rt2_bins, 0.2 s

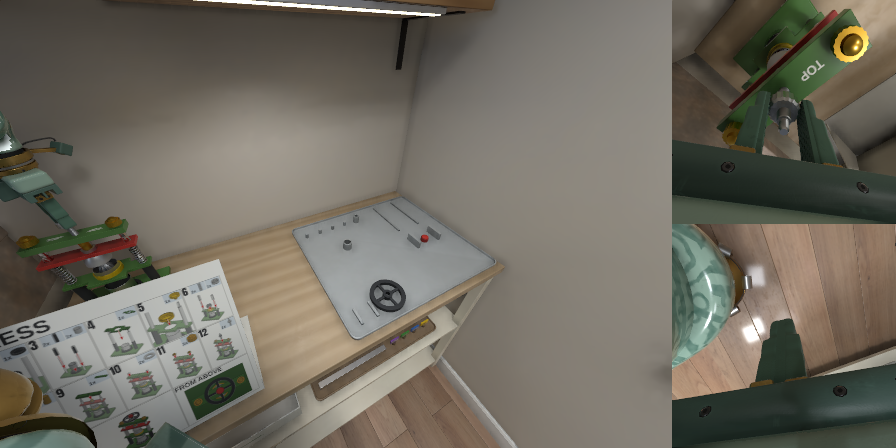R 151 -289 466, 19 -5 -98, 66 -73 17, 0. L 306 738 1121, 1 0 -100, -12 -99 0, 27. Base. Head 20 38. Camera 135 30 1425, 74 27 -62, 34 -94 0

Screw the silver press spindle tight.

0 128 128 128 128 128 128 255 128 128 128 128 128 127 214 128 128 128 128 128
